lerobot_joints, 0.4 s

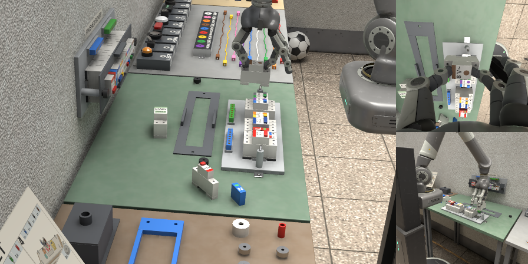R joints 39 16 -1 125 -12 45 128, 382 -279 162, 0 -1 -100, -100 1 0, 37, tips 0 -32 175, 30 94 176, 0 28 177, -30 96 176. Torso joints 821. Camera 417 1530 837, 7 -89 -45, -100 -9 4
{"j1.pos": 39.4, "j2.pos": 16.2, "j3.pos": -1.2, "j4.pos": 124.6, "j5.pos": -12.2, "j6.pos": 45.1, "j7.pos": 128.5, "grip.pos": 24, "thumb_x.pos": 0.0, "thumb_y.pos": -32.2, "thumb_z.pos": 174.8, "index_x.pos": 30.3, "index_y.pos": 94.1, "index_z.pos": 175.8, "middle_x.pos": 0.0, "middle_y.pos": 27.8, "middle_z.pos": 176.9, "ring_x.pos": -30.3, "ring_y.pos": 95.6, "ring_z.pos": 176.2, "t1.pos": 821.1}

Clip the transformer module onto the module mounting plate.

{"j1.pos": 40.7, "j2.pos": 20.8, "j3.pos": 0.4, "j4.pos": 130.1, "j5.pos": -10.3, "j6.pos": 34.1, "j7.pos": 131.7, "grip.pos": 15, "thumb_x.pos": 0.0, "thumb_y.pos": 0.0, "thumb_z.pos": 162.2, "index_x.pos": 30.3, "index_y.pos": 94.1, "index_z.pos": 175.8, "middle_x.pos": 0.0, "middle_y.pos": -18.5, "middle_z.pos": 153.8, "ring_x.pos": -30.3, "ring_y.pos": 95.2, "ring_z.pos": 176.4, "t1.pos": 822.0}
